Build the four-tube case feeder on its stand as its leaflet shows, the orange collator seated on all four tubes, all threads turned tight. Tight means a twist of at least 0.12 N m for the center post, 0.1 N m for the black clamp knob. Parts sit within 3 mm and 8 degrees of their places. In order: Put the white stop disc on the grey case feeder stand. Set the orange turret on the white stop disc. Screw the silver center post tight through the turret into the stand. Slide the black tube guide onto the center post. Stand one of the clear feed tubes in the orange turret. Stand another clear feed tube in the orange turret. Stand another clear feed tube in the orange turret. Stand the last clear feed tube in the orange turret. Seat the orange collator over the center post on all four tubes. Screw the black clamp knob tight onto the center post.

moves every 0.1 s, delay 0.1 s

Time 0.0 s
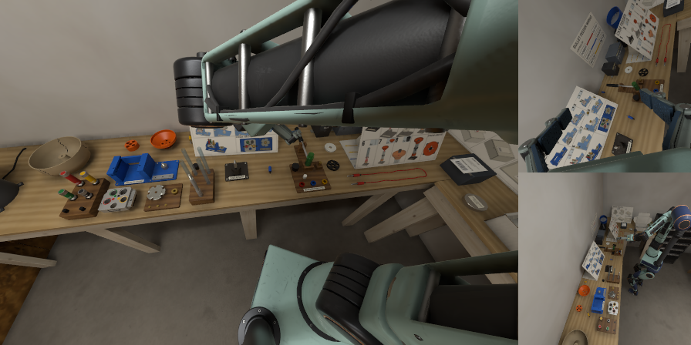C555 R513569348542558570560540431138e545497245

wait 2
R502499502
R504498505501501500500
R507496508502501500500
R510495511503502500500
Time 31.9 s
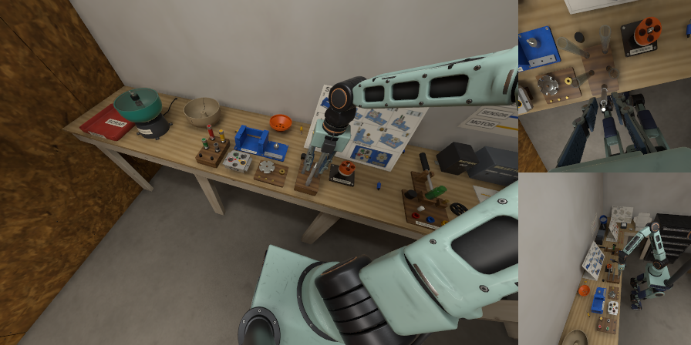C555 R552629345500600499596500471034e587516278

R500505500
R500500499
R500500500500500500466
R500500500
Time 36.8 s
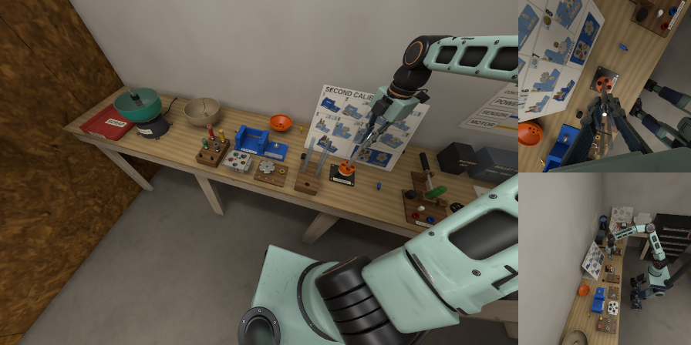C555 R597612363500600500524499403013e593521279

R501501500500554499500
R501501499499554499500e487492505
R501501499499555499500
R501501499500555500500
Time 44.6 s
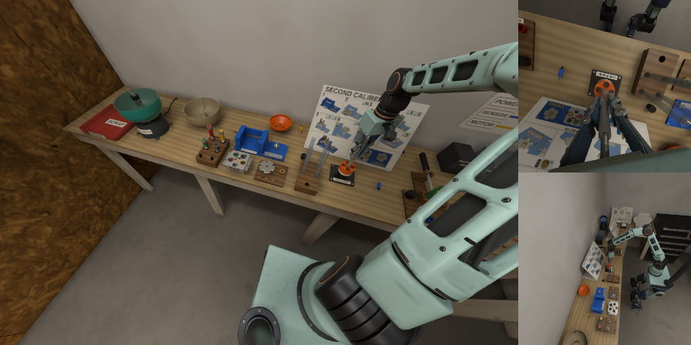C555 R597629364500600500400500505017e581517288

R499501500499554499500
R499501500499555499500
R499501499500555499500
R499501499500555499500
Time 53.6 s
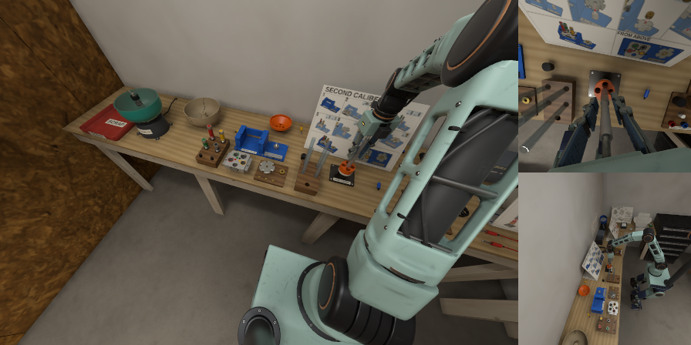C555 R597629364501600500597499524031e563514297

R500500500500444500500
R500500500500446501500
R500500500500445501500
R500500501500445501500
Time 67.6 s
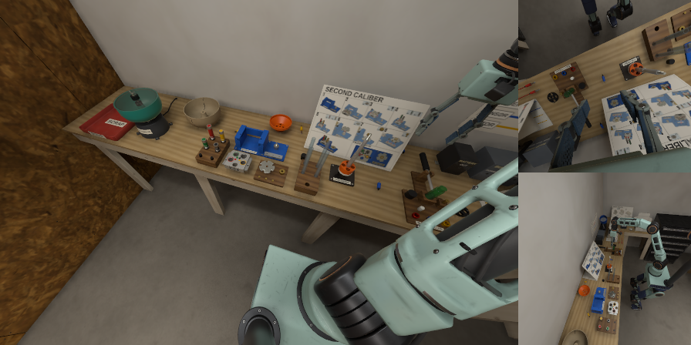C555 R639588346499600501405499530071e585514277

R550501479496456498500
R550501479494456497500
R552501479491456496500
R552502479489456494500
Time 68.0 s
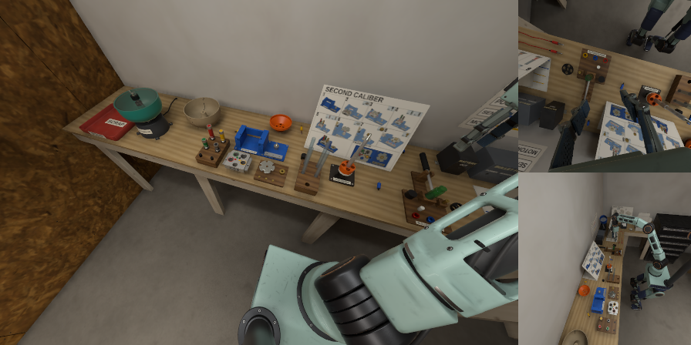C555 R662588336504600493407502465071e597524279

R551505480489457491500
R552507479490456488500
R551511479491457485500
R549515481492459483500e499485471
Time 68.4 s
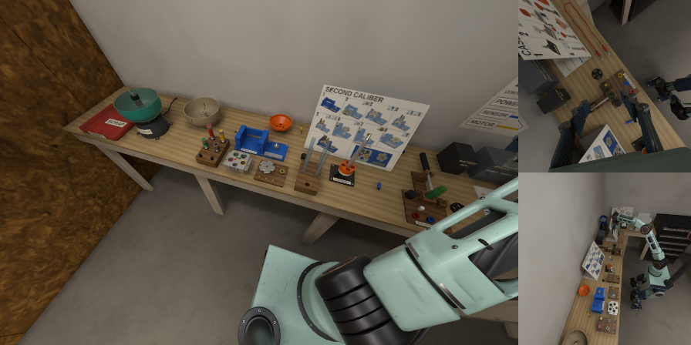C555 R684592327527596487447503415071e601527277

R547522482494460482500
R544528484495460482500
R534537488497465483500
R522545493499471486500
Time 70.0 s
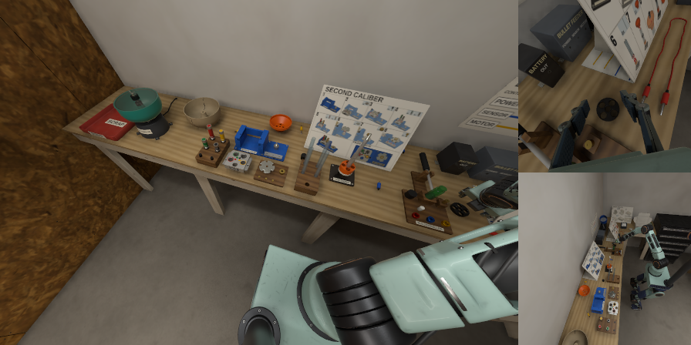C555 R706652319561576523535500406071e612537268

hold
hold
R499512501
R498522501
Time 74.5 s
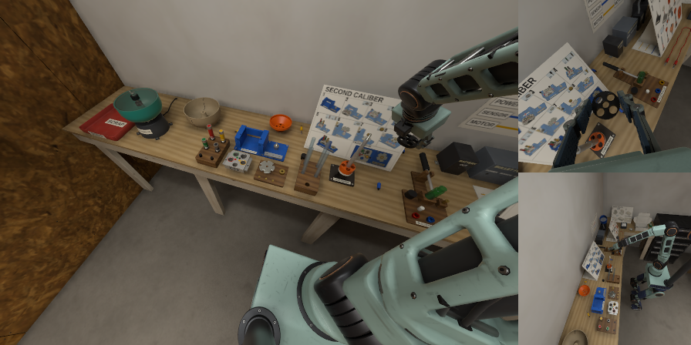C555 R616595355559575530545500411058e551499262

R453490520500498500500
R462495516500498500500
R478505509e506501506
R491508504
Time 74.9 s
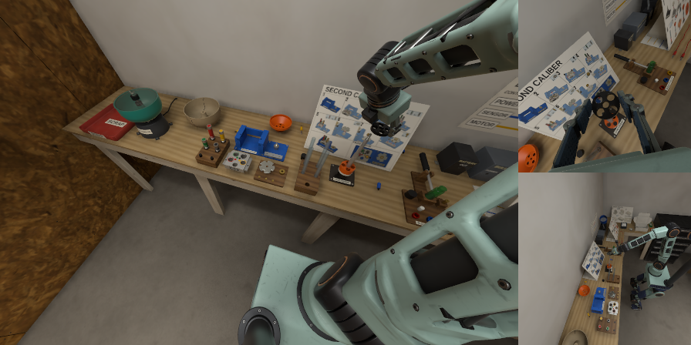C555 R598593363558575531548500412058e551499264

R499505501
R499501500
hold
hold
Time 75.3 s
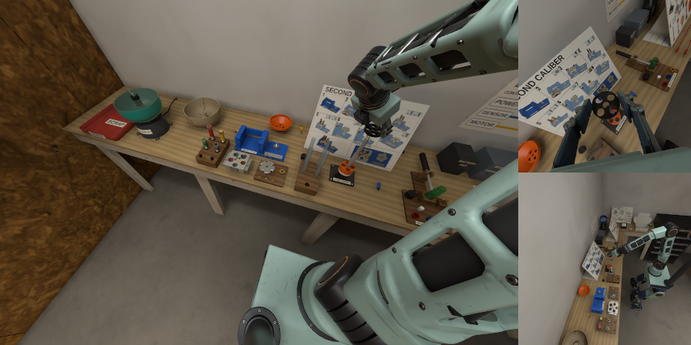C555 R597595363558575531548500412058e551499265

R499506499
R498513499
R498515499
R499513500
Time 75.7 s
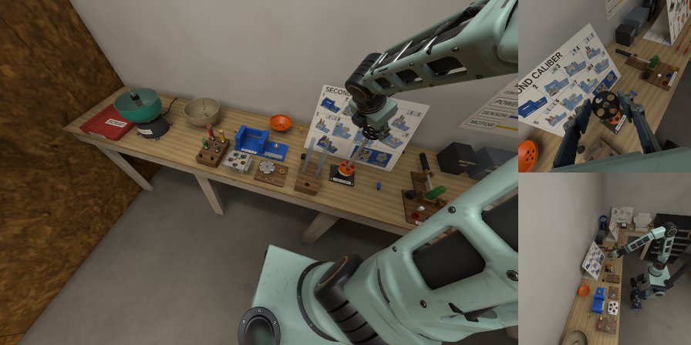C555 R596599363558575531548500412058e553500267

R499507500
hold
hold
hold
hold
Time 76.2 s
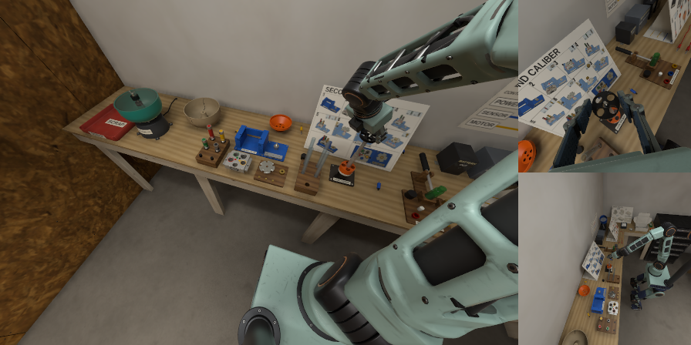C555 R596601363558575531548500412058e554500268

R501500500
R502500500
hold
hold
hold
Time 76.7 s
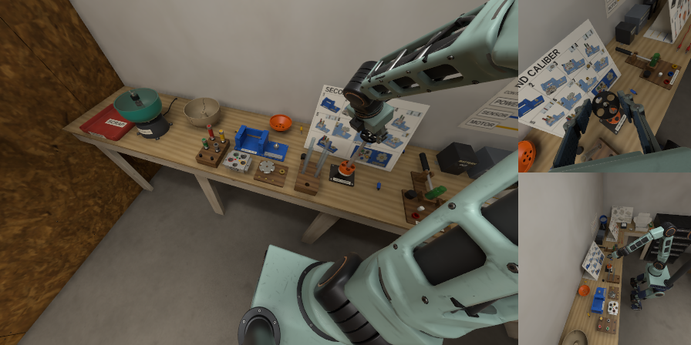C555 R597601363558575531548500412058e554500268

R500505501
R500510501
R500511500
R500508500
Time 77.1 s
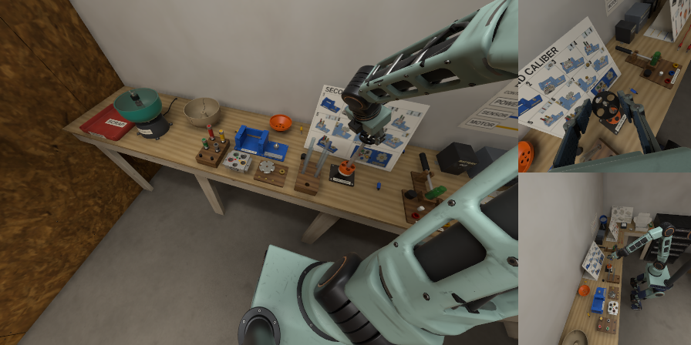C555 R597604363558575531548500412058e556501270

R499504500
hold
hold
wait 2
R500511500
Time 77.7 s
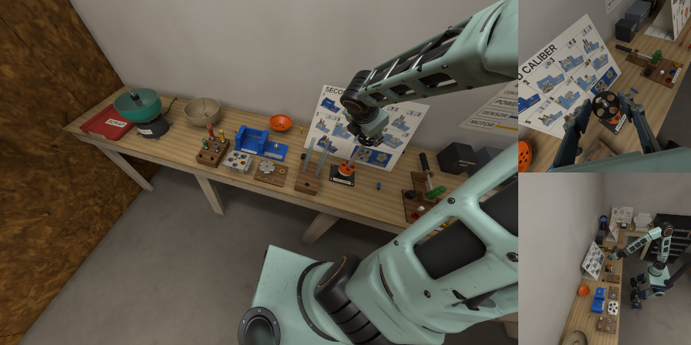C555 R597605363558575531548500412058e556501270

R500521500
R500527500
R500528500
R499527500
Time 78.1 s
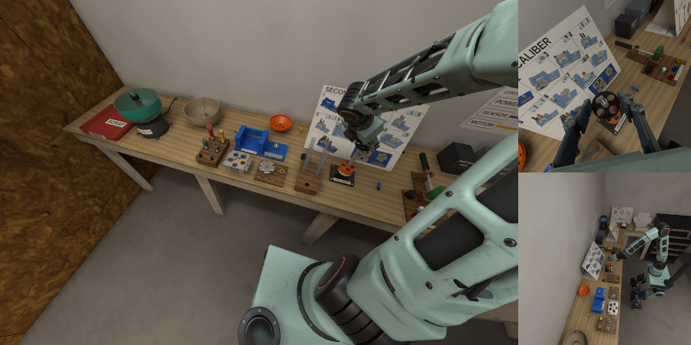C555 R597614363558575531548500412058e561504277

R500525500
R500517500e511508511
R499511500
R500505499500500501500
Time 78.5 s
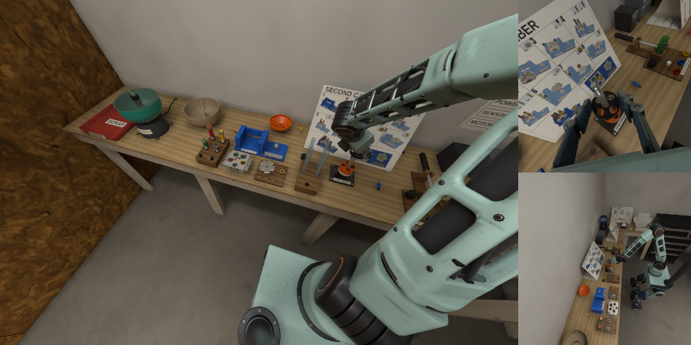C555 R597623363558575531548500412058e565507282

hold
hold
R500502500499500500523
hold
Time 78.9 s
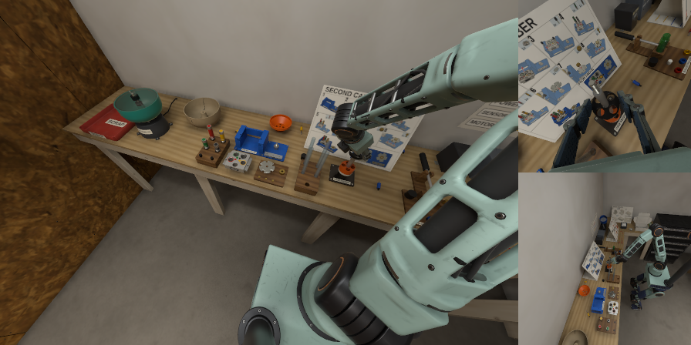C555 R597624363558575532548500412058e566507282

hold
hold
hold
hold
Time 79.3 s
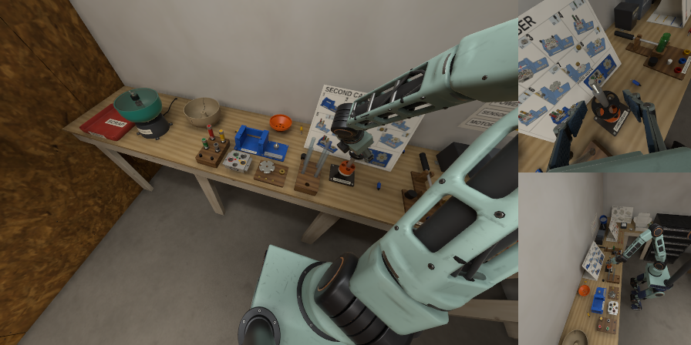C555 R597624363558576531548500412082e566508282

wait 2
R500486500
R500470500
R500455499
R500450500
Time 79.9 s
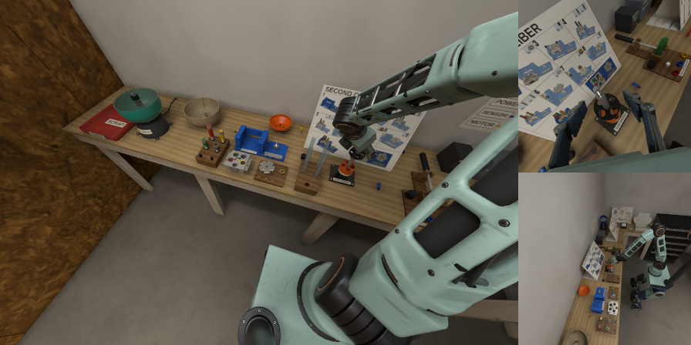C555 R597615363558576531548499412082e560503275

R497452501498498502500
R492458503496495505460
R483476505493489510460
R476492507490483514460
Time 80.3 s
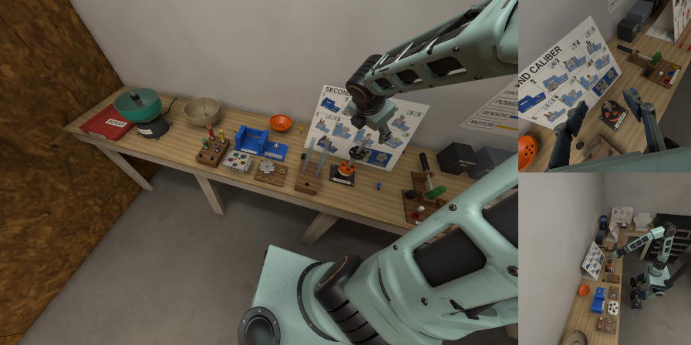C555 R594596364551580531553499415074e552499265

R473500508487481516466
R472502508485480516500e531508511
R471503507484480515500e539513518
R472507506484481514500
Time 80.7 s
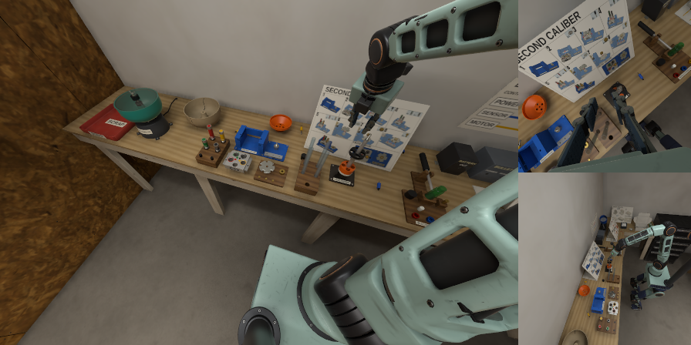C555 R582596367523594524575499434034e563502268

R473520506484481512500
R475532506484482510500
R482532504488488507500
R488524502492493504500
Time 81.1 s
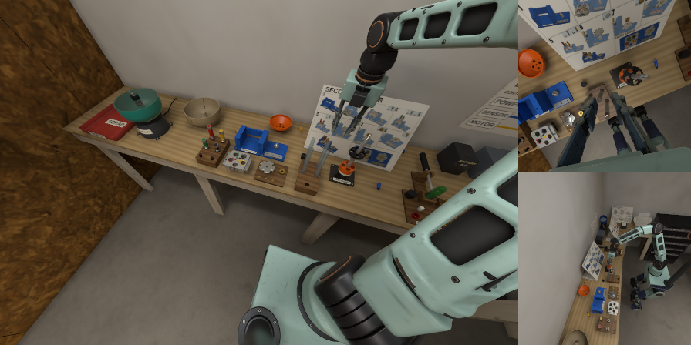C555 R570605369503600505590500456034e577513283

R494512500497496502500
R499504500
hold
hold
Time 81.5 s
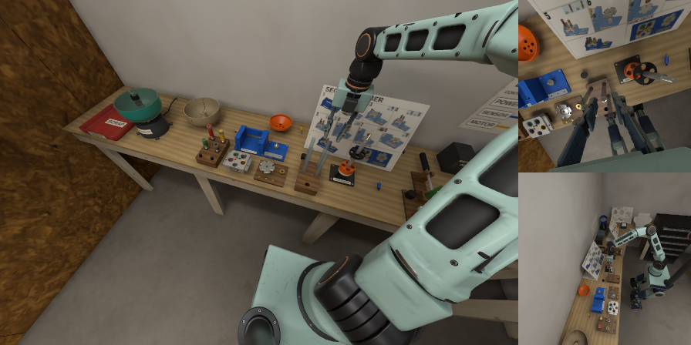C555 R569610370500600500592500461034e579515287

R499508501
R498516501
R498522500
R499523500
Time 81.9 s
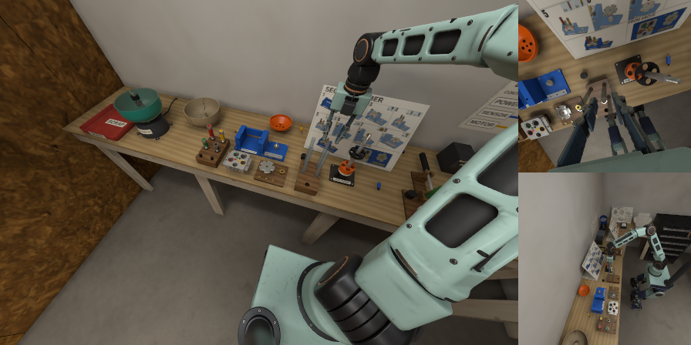C555 R568614370500600500592500461034e580517288

R500519500
R500513500
R500507500500500500500
hold
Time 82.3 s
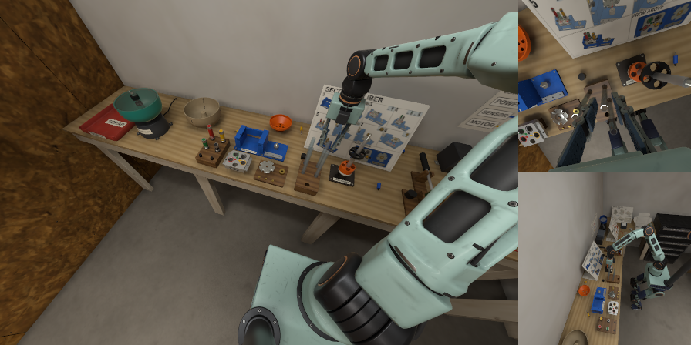C555 R568622370500600500592500461034e581518290

hold
R500499499500500500466
hold
hold
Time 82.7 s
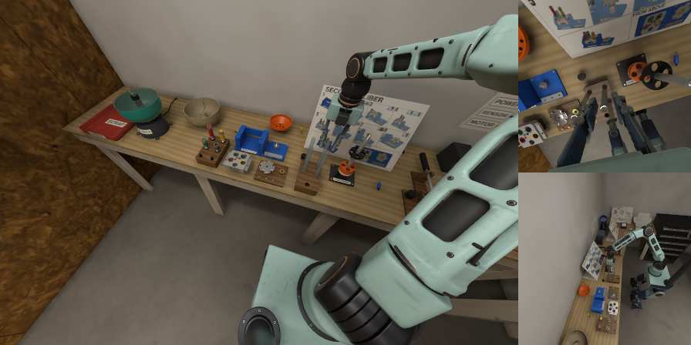C555 R568622370500600500592500461029e581518290

hold
hold
hold
hold
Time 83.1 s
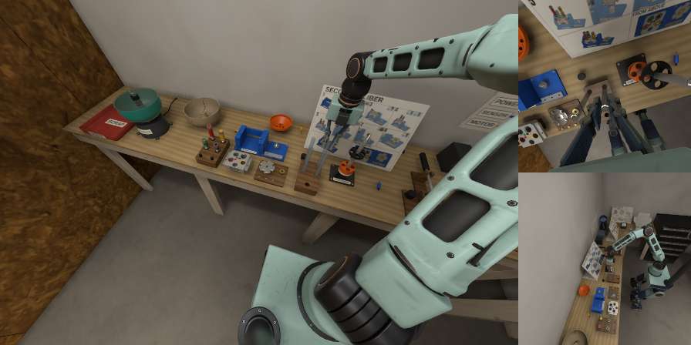C555 R568622370500600500592500461015e581518290

hold
R500486501
R500471501
R500457500
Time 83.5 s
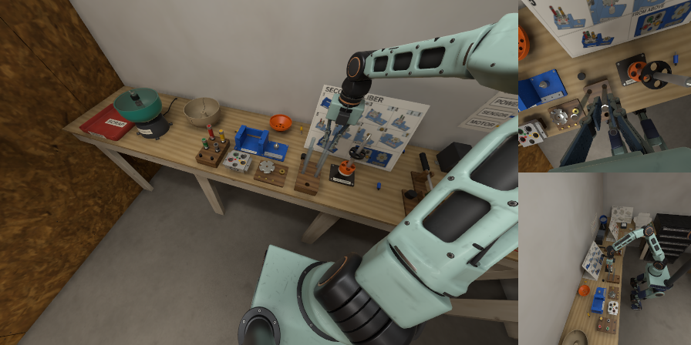C555 R568618370500600500592500461015e580517288

R501450500
R503447501
R507449502499499500500
R523460507499498500500
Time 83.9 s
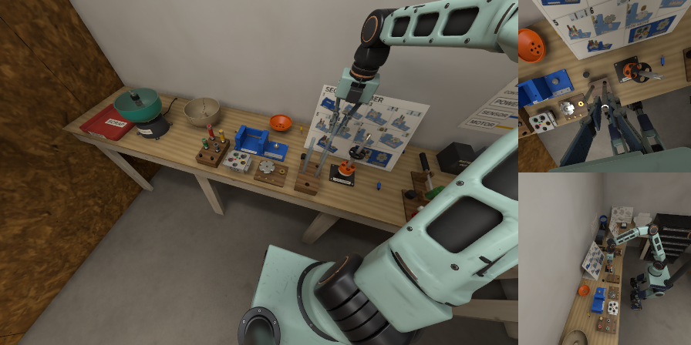C555 R569596370500600500592500461015e576512284

R539473512500498500500
R549482514500498500500
R549485512500498499500
R545486503500497499500
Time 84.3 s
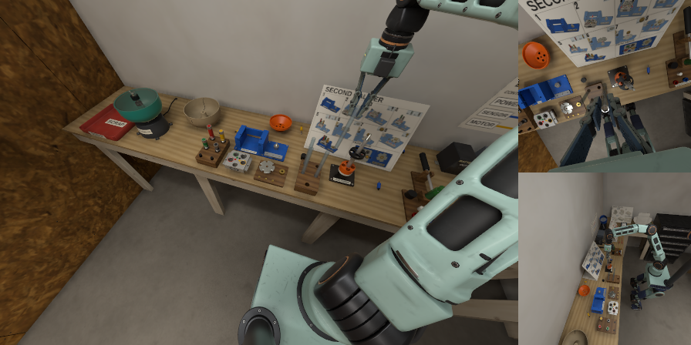C555 R585584375499600500593501464015e581517288

R539486493
R526488484500499499500
R512492482500499499500
R503496489
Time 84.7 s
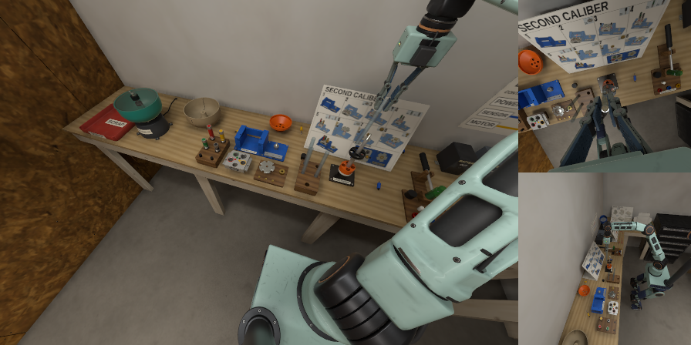C555 R599579371500600500594500467015e583517284

hold
hold
R500500500499500500500
R500500500
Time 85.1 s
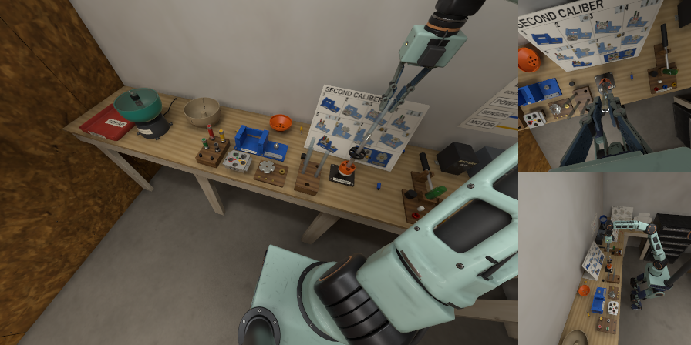C555 R600578369501600500594499467015e583516283

hold
hold
hold
R498506499
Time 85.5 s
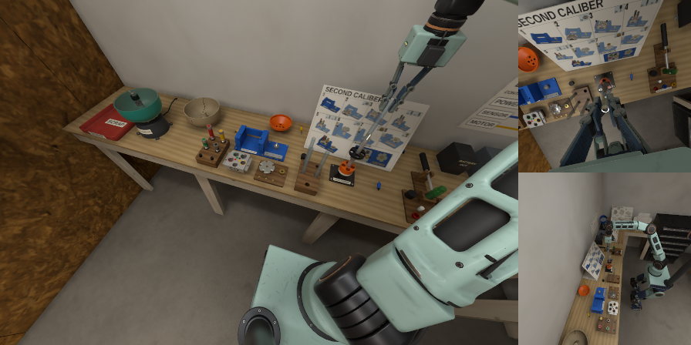C555 R600578369501600499594499467015e583516284

R497512499
R497512499
R499509500
R500505500
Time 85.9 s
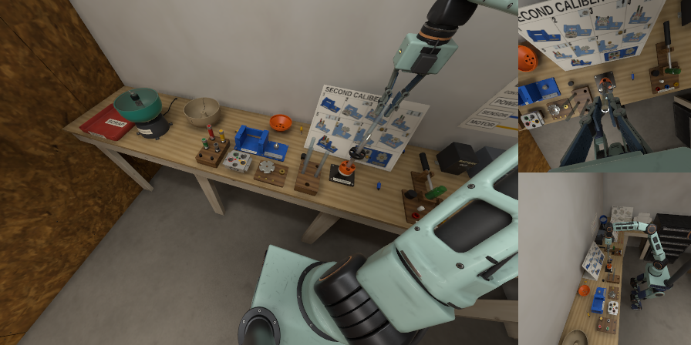C555 R599583369501600499594499467015e584516283

hold
hold
hold
R500513499e505502498
R500526499e508504498
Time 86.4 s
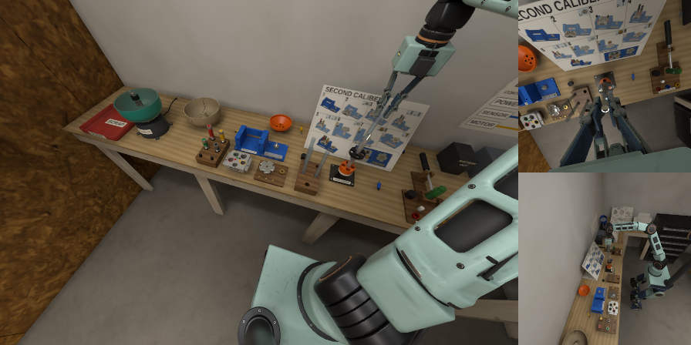C555 R599584369501600500594499467015e585517283

R501531500
R501532500
R500530499
R500527499
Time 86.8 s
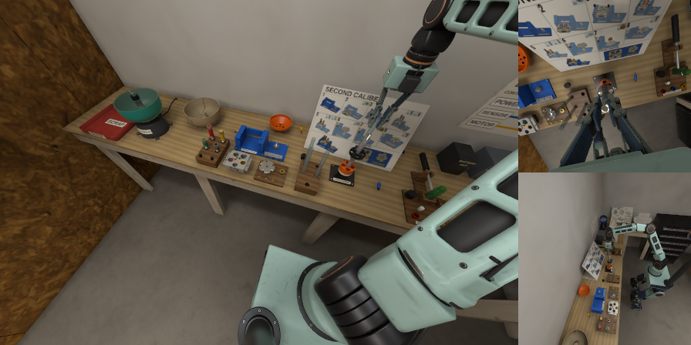C555 R599598368501600499594499467015e588519283

R500519500
R500512500
R500505500
hold
